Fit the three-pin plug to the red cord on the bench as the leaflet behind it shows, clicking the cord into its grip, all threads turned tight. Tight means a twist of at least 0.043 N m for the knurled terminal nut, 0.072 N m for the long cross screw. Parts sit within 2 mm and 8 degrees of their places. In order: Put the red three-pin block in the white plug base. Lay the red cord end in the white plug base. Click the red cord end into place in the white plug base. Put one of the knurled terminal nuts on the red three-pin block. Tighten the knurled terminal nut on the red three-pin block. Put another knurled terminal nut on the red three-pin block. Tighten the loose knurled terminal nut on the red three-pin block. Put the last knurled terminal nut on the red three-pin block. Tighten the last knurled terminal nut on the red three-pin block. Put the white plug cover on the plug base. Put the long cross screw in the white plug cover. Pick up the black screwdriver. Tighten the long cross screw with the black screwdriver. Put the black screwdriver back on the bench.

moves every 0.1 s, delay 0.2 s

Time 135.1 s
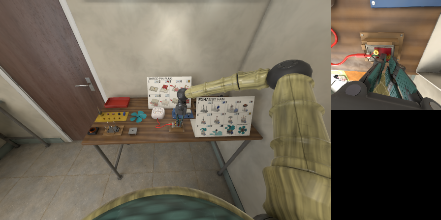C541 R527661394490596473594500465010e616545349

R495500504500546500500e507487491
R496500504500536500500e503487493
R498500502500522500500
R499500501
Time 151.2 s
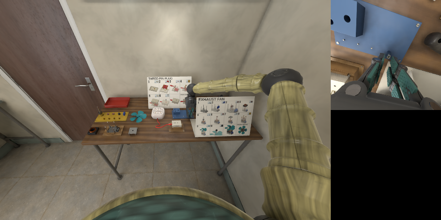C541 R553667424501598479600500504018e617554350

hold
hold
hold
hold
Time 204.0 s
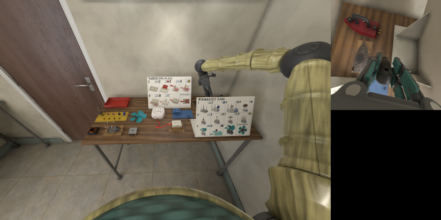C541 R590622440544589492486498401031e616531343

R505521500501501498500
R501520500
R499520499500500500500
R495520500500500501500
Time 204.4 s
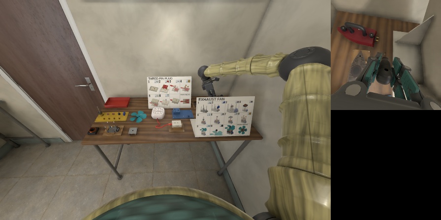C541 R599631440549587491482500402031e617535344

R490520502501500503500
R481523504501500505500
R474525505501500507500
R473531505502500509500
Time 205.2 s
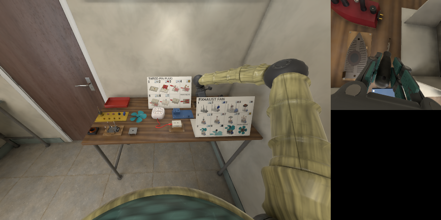C541 R587652443539592493481500402031e613546350

R491526501501500507500
R494522500501500506500
R496520500501500505500
R498512500
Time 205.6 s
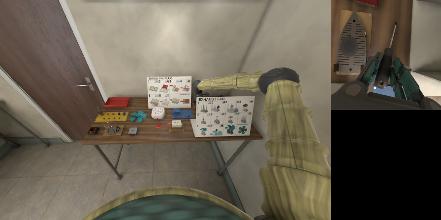C541 R581665444529596495482500402031e614554352

R499506500
hold
R499502500
hold
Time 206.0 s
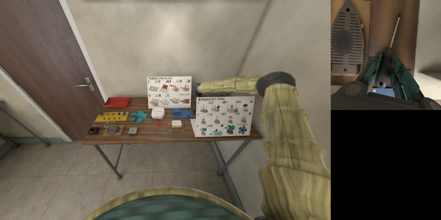C541 R580671444525597495482500402031e615558352

hold
R500502500500500502519
hold
hold
hold
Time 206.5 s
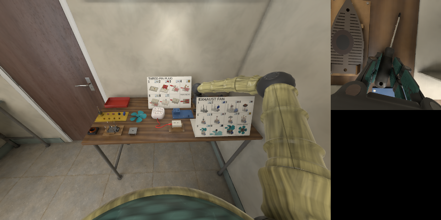C541 R580671444525597495482500402032e615558352

R499496499
R499492499
R498485500500500499500
R497477500
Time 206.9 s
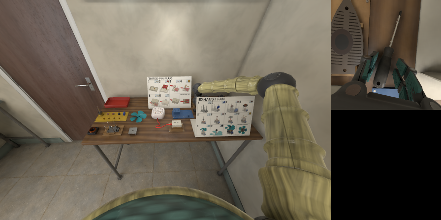C541 R580671444524597495482500402050e615558352

R491470499500500497505
R482466498499500493500
R474465498498500490507
R470465498498500489500
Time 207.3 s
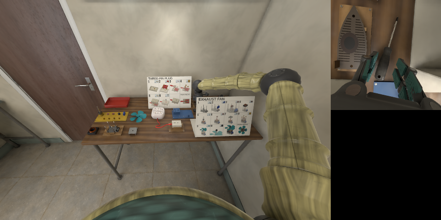C541 R578660444527596495482500402055e613550352

R470467497498500488504
R472468497498500489500
R477473498498500491500
R483480499498500493500
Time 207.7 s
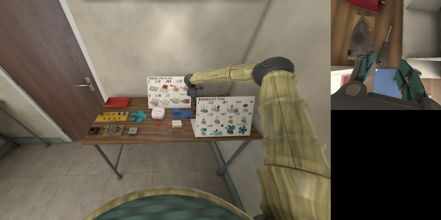C541 R568648443540591493482501402065e603543354

R491489499
R496496500499500498500
hold
hold
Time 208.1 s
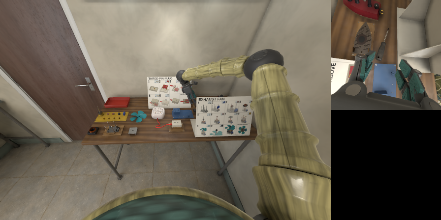C541 R560639442549587491482500402064e593538356

hold
hold
hold
hold
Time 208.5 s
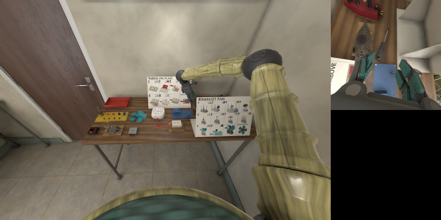C541 R560639442550586491482500402064e592539356

hold
hold
R500500500
hold
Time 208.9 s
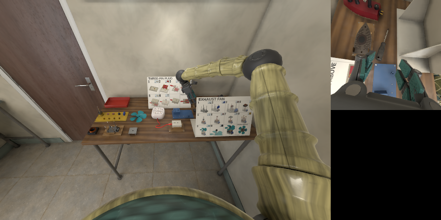C541 R560639442550586491482500402064e592539356

hold
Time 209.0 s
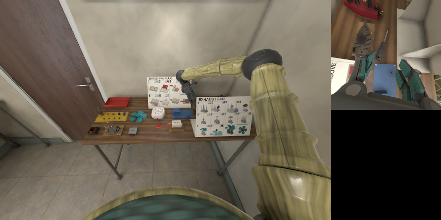C541 R560639442550586491482500402064e592539357

hold
hold
hold
hold
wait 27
done
